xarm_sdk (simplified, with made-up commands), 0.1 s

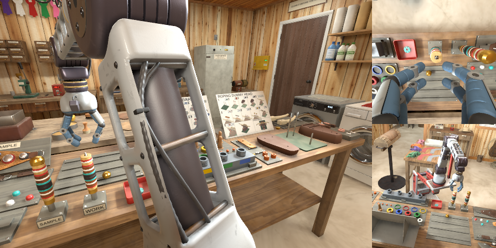R 834 -154 241, 0 0 -100, 55 83 0, 32, tips 19 -24 146, 18 24 146, -18 24 146, -18 -24 146. Base. Camera 290 112 468, 51 -80 -33, -84 -54 0
arm.set_servo_cartesian([834.4, -153.7, 241.3, 179.8, 0.1, 146.5])
arm.set_gripper_position(217)
arm.move_thumb(18.6, -24.4, 146.4)
arm.move_index(18.4, 23.8, 146.1)
arm.move_middle(-18.4, 23.8, 146.1)
arm.move_ring(-18.4, -24.3, 146.4)
base.move(0.0, 0.0, 0.0)

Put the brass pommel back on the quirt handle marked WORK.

arm.set_servo_cartesian([868.2, -191.5, 230.3, 179.9, 0.0, 146.4])
arm.set_gripper_position(219)
arm.move_thumb(18.2, -24.5, 146.3)
arm.move_index(18.4, 24.2, 146.1)
arm.move_middle(-18.4, 24.2, 146.0)
arm.move_ring(-18.4, -24.4, 146.3)
base.move(0.0, 0.2, 0.0)
